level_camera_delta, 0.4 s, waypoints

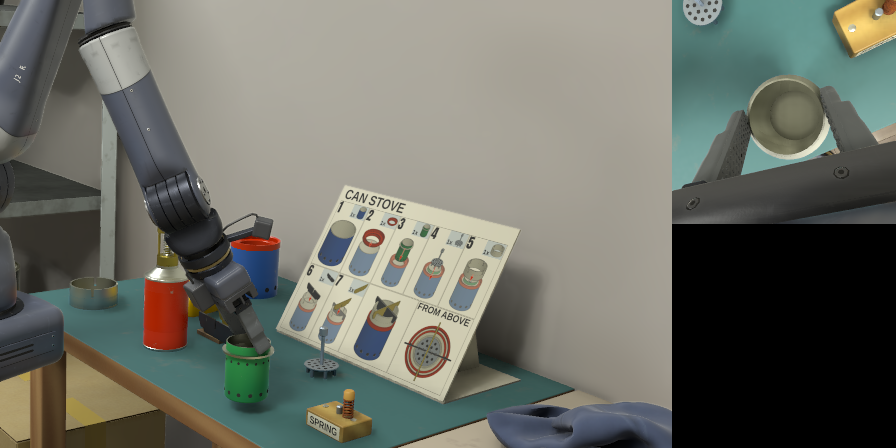R -91 452 1367, 43 87 25, 51 -1 -86, 60. Camera 558, 1 21 98, 100 -6 0

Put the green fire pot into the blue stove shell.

R490449657500472500491
